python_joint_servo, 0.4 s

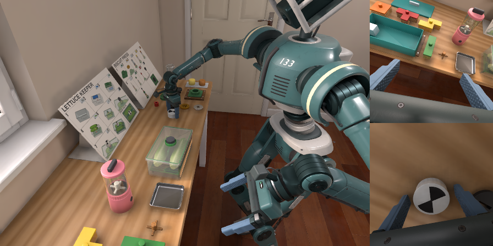R joints 42 70 -63 91 -106 72 2, 409 -435 19, -1 0 -100, 31 -95 0, 80. L joints -16 56 31 126 -108 67 -2, 435 377 252, 72 -27 -64, -33 -94 2, 110. Torso joints 419. Base. Camera 616 717 761, -19 -80 -57, -97 24 -2
right.servo_j([0.725, 1.221, -1.100, 1.589, -1.846, 1.252, 0.032])
right.gripper.move(0.080)
left.servo_j([-0.274, 0.980, 0.548, 2.198, -1.889, 1.175, -0.039])
left.gripper.move(0.110)
torso.move(0.419)
base.move(0.000, 0.000, 0.000)

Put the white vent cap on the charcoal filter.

right.gripper.move(0.055)
